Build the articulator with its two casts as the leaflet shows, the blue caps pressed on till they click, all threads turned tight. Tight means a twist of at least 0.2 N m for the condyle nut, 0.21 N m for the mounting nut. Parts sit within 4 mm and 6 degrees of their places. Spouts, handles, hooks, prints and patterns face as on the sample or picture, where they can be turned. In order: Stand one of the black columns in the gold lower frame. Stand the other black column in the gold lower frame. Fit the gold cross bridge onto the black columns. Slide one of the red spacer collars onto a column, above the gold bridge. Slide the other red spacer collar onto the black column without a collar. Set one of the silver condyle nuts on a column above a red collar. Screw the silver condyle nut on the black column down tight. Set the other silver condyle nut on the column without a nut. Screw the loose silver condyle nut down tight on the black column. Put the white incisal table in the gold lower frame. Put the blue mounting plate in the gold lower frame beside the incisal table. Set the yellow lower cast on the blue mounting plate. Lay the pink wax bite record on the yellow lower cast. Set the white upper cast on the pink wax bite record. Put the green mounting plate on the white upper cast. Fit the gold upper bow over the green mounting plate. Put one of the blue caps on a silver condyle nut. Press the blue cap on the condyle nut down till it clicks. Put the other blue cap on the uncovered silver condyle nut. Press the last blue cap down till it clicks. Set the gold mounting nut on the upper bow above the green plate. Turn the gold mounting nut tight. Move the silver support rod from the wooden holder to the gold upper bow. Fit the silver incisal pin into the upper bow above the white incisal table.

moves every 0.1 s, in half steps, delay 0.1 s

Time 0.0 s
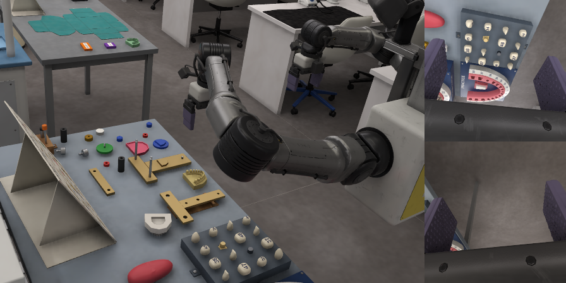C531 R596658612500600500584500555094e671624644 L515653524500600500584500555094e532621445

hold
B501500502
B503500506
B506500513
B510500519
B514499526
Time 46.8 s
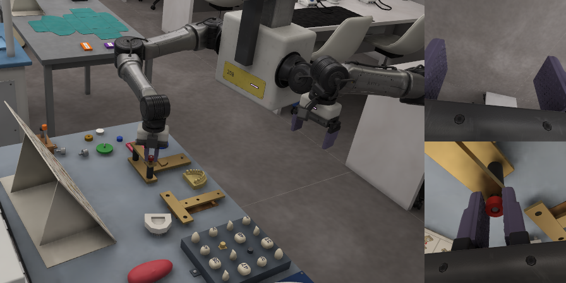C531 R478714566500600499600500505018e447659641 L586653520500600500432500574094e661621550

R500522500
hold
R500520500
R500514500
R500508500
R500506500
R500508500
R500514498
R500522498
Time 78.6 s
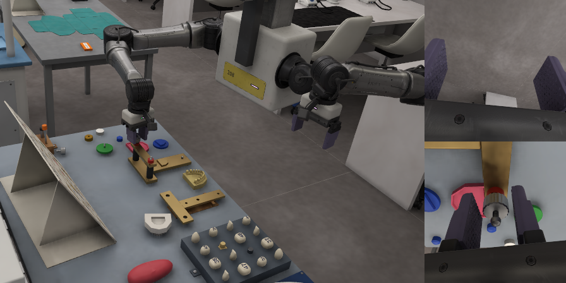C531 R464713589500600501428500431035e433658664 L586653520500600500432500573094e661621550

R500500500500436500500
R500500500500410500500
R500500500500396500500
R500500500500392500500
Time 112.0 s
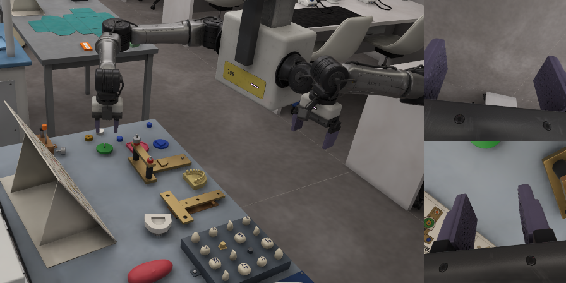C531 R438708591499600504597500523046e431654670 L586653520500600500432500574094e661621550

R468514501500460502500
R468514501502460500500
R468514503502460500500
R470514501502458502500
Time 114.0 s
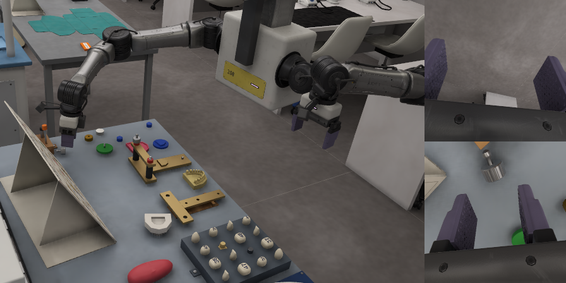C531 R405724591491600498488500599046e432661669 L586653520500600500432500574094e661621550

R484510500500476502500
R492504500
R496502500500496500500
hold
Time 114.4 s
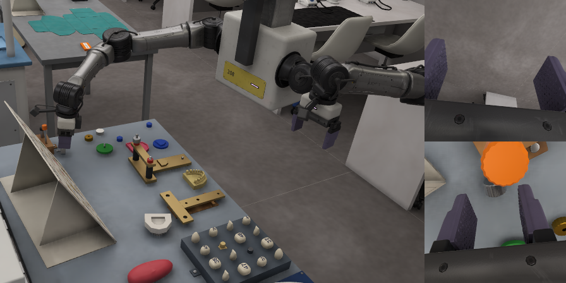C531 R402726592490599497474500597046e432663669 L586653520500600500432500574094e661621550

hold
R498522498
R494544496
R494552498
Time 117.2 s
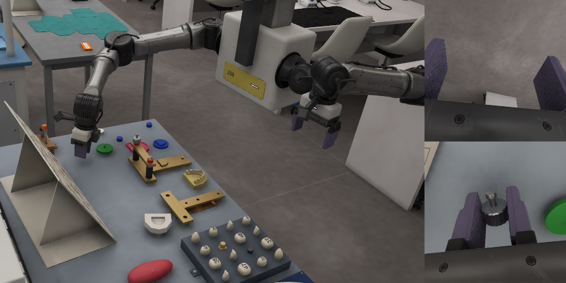C531 R421729583489599502518500598025e435663662 L586653520500600500432500574094e661621550

R561514477500538498500
R554518479500534500500
R532526487500522500500
R514528494500512500500
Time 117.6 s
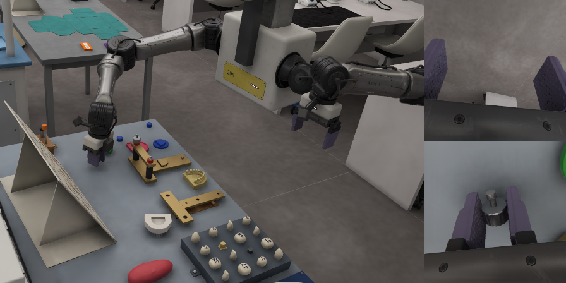C531 R433733578490599504542500591025e438665656 L586653520500600500432500574094e661621550

R502520500
R500506500
hold
hold
R500500500500500500516
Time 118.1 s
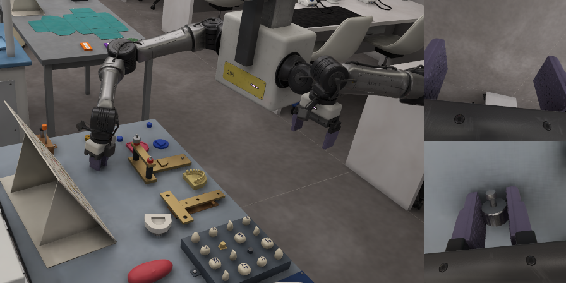C531 R434736578491599505545500589025e439668655 L586653520500600500432500574094e661621550

hold
hold
hold
hold
hold
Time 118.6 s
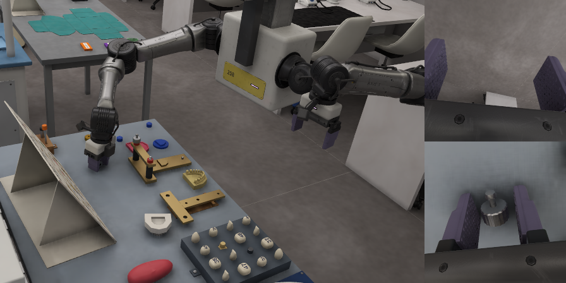C531 R434736578491599505545500589041e439668655 L586653520500600500432500574094e661621550

R500488500500500500505
R500466500
R500458500496500496500
R500472498492500486500
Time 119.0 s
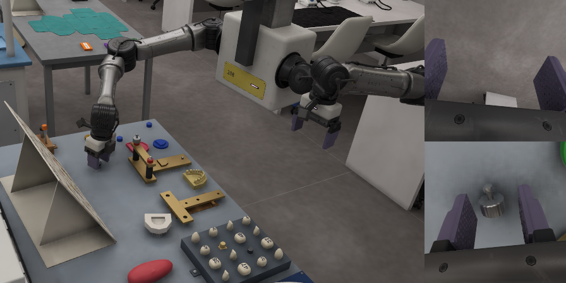C531 R434732578491599504545500589046e439666655 L586653520500600500432500574094e661621550

R502488500487500474500
R506494498485500468500
R506492498483500464500
R504490498483500464500
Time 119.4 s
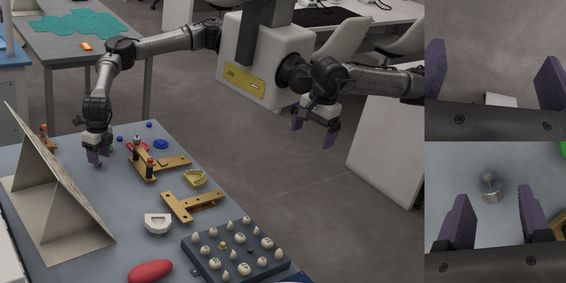C531 R435729578509599495545500589046e437667660 L586653520500600500432500574094e661621550

R504490498481500464500
R504490498481500464500
R504490498481500462500
R502488500481500462500
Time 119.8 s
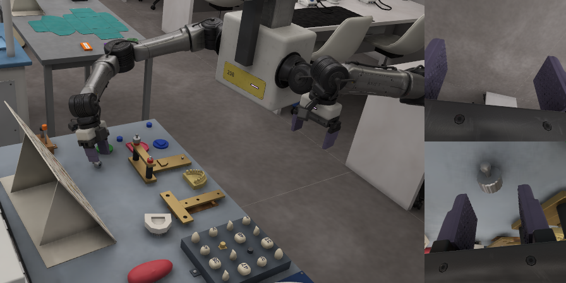C531 R436726577534592482545501589046e435672664 L586653520500600500432500574094e661621550

R502490500483500464500
R502488500483500464500
R502490498483500468500
R500492500487500476500
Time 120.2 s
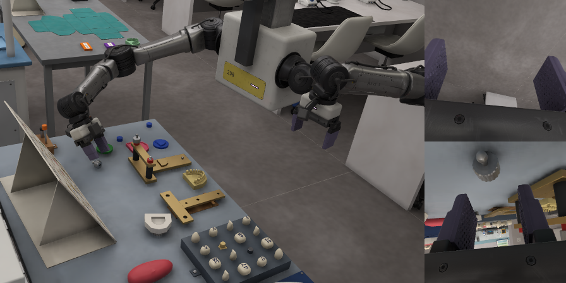C531 R436724577556578471545500589046e436677667 L586653520500600500432500574094e661621550

R500494500492500484500
hold
hold
hold
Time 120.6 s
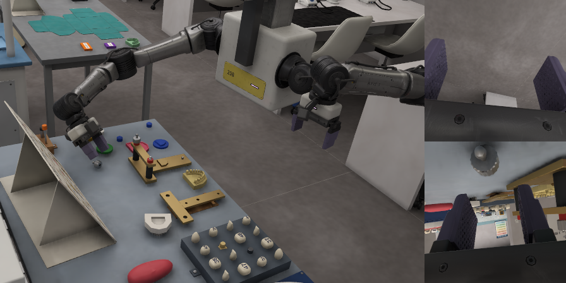C531 R436723577563570468545501589046e437680668 L586653520500600500432500574094e661621550

R502524496502494500500
R502546494502490500500
R502552494500490500500
R500542498
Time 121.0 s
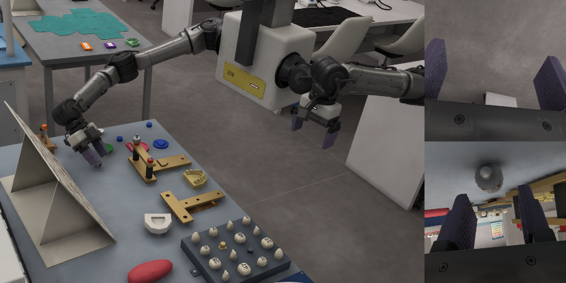C531 R436729576565570471541500591046e439682664 L586653520500600500432500574094e661621550

R500524500
hold
hold
R500500500500500500460
R500500502500500500460
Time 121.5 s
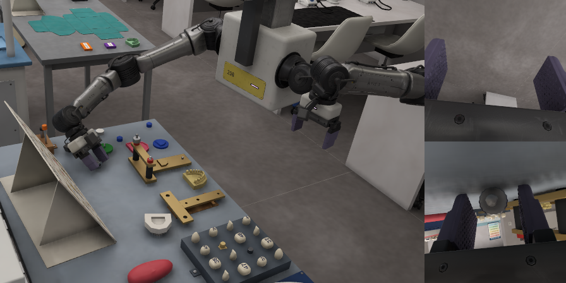C531 R436733576565570472540500592046e441684662 L586653520500600500432500574094e661621550

R500500502500500500460
R498500500500500500460
R500500500500500500467
hold
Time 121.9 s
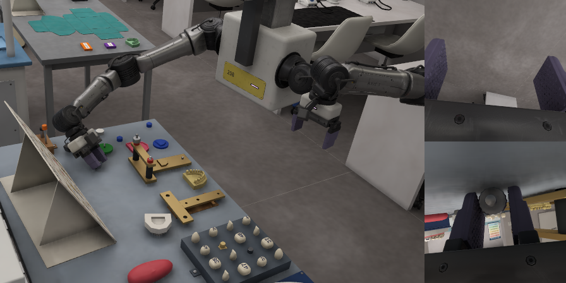C531 R436733576565570472540500592025e441684662 L586653520500600500432500574094e661621550

R500500500
hold
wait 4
R500486500502500502500
R502472498504500506500
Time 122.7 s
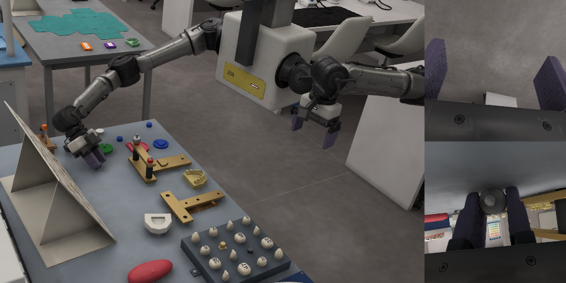C531 R436733576565570472540500592024e441684662 L586653520500600500432500574094e661621550

R510466496506500516500
R520468496511502524500
R528470493513502530500
R532472491515502534500
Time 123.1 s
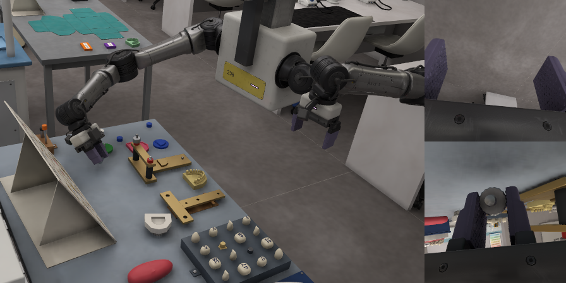C531 R438727576557578475540500592024e438679664 L586653520500600500432500574094e661621550

R534472489515502536500
R534470489515502534500
R536472491515502534500
R536472491517502534500
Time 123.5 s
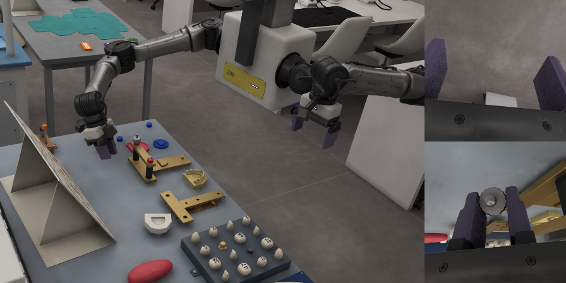C531 R445721574536592483542500591024e436671663 L586653520500600500432500574094e661621550

R536474491517502536500
R536474489517502536500e515448460
R538474489517504534500
R538474489517504534500
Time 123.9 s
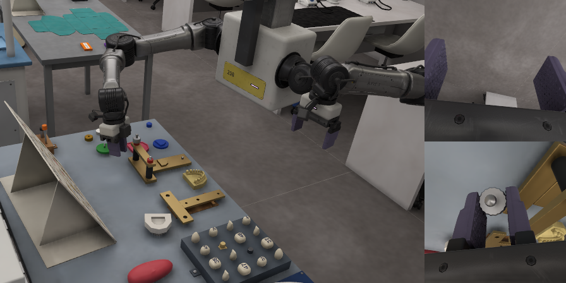C531 R452716572512599494543501590024e438661656 L586653520500600500432500574094e661621550

R540476491517502534500
R540476491517502534500
R540476491519502534500
R540476489519502534500
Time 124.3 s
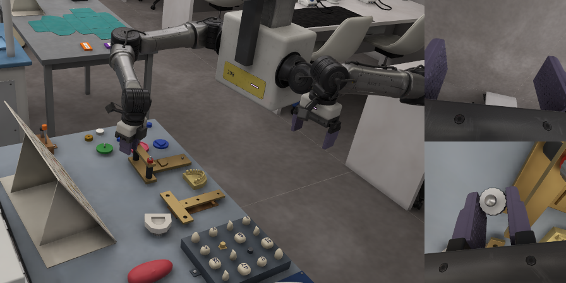C531 R460711570488599506545501589024e444653645 L586653520500600500432500574094e661621550

R540478489517502534500
R542480489517502534500
R544484489519502534500
R546490489519502534500e573478438
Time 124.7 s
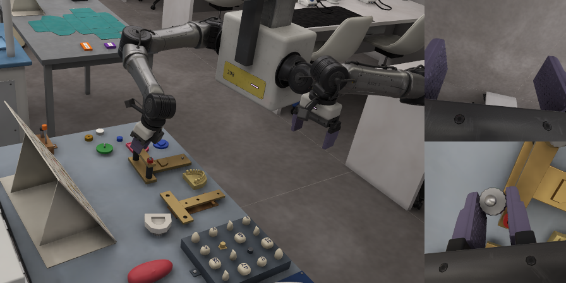C531 R468706568464592518546501589024e454647633 L586653520500600500432500574094e661621550

R542504489519502534500e579480440
R534514491517502532500e575490448
R522520495515502526500e557510463
R510518498510502520500
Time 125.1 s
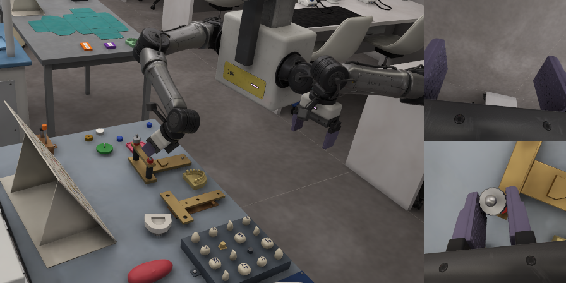C531 R477707566445578530548500588024e469644621 L586653520500600500432500573094e661621550

R502512500
hold
hold
R500500500500500500500
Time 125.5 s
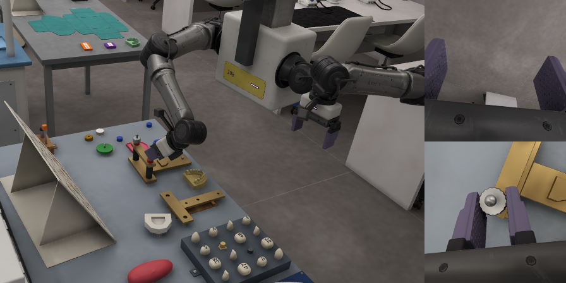C531 R478709565438571534549500587024e474646618 L586653520500600500432500574094e661621550

R500502500
R500512502
R500522502500500502500
R500526502
R500522500
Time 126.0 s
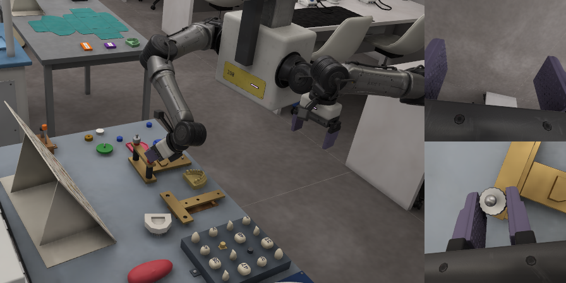C531 R478711566438571534549500587024e474647618 L586653520500600500432500574094e661621550

R500514500
hold
hold
hold
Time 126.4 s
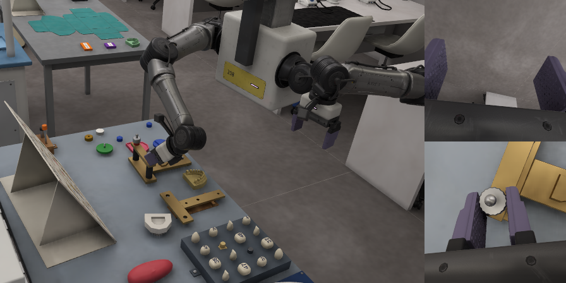C531 R478714566438570535549500587024e475649618 L586653520500600500432500574094e661621550

R500504500500500500511
hold
hold
hold
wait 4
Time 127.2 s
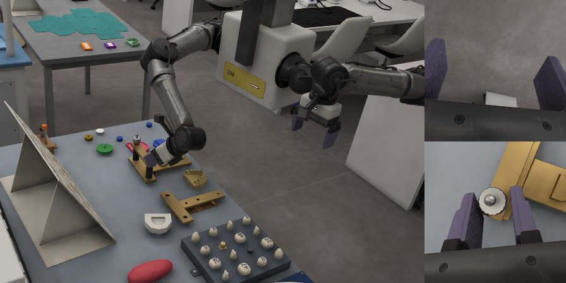C531 R478714566438570535549500587035e475649618 L586653520500600500432500574094e661621550

R498500500498500496500
R498498500494500488500
R498496500488500480500
R498496500483500472500
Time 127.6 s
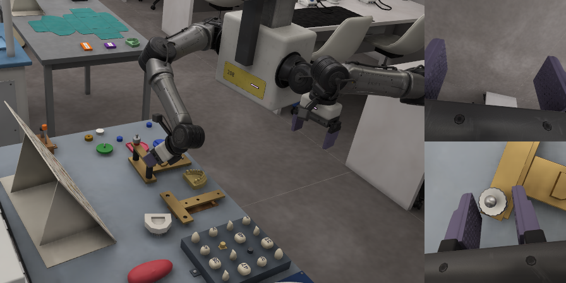C531 R478714566442574533549500587035e473649619 L586653520500600500432500573094e661621550

R498496502483500468500
R498496502483500468500
R500496500483500468500
R500498500481500468500
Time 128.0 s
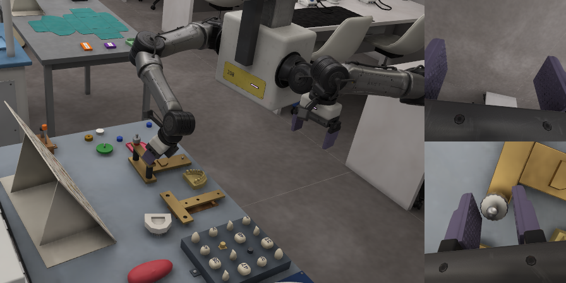C531 R478713566459589522549500587035e464648625 L586653520500600500432500574094e661621550

R500498500481500468500
R498496502483500466500
R498496500483500466500
R498498500483500468500
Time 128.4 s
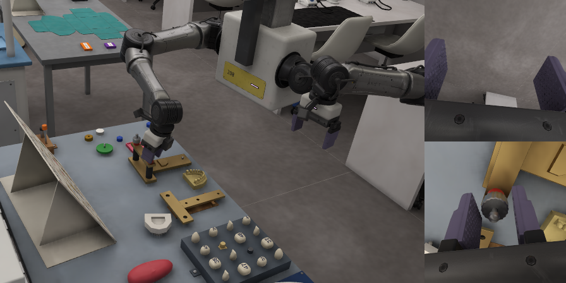C531 R478713566481598510549500587035e454649633 L586653520500600500432500574094e661621550

R500498500485500474500
R500498500488500480500
R500500500492486486500
R502500500498458492500
